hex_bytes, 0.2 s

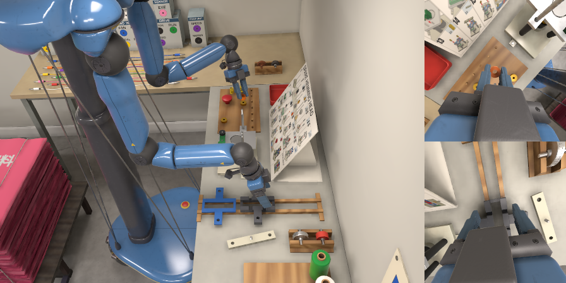R 87 1099 851, 34 94 -2, -5 0 -100, 74. L 35 1033 1344, 19 91 -37, -89 0 -46, 22. Base. Camera 1175, -6 69 72, 100 9 0

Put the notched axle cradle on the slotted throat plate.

80080080080080080036BA2390B795800800800DE2800800800
